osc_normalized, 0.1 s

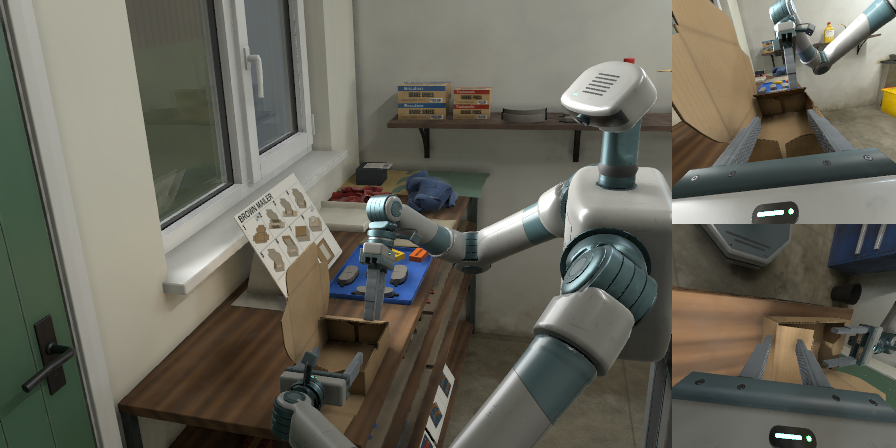R 542 -107 81, 1 52 -85, 3 85 52, 45. L 577 62 69, 0 -99 -13, -100 0 0, 87. Base. Camera 164 1218 821, 31 -89 -34, -95 -31 -6

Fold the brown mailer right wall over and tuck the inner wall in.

[-0.001, -0.002, -0.026, -0.100, 0.005, 0.000, 0.30, 0.002, 0.002, -0.002, 0.000, 0.000, 0.000, -0.40, 0.000, 0.000, 0.000]
